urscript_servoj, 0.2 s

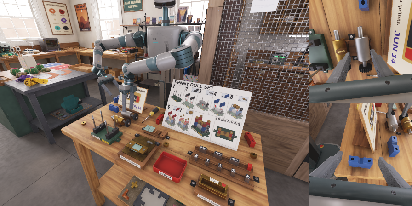R joints 57 80 -90 119 -58 39 -80, 406 -277 81, 3 75 -66, 100 -5 0, 104. L joints 85 14 -106 105 -112 75 6, 567 -14 74, 21 0 -98, -98 0 -21, 58. Torso joints 815. Base. Camera 1173 557 538, -76 -46 -46, -51 86 -1
servoj([0.9890, 1.3957, -1.5786, 2.0761, -1.0055, 0.6754, -1.3964]) # right
rq_move(49) # right
servoj([1.4816, 0.2456, -1.8496, 1.8240, -1.9544, 1.3155, 0.1002]) # left
rq_move(140) # left
set_torso([0.815])
set_base([0.000, 0.000, 0.0000])

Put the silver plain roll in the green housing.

servoj([0.9889, 1.3958, -1.5786, 2.0760, -1.0047, 0.6754, -1.3973]) # right
servoj([1.4328, 0.2320, -1.8797, 1.7903, -2.0104, 1.2925, 0.1059]) # left
set_base([0.000, 0.000, 0.0002])
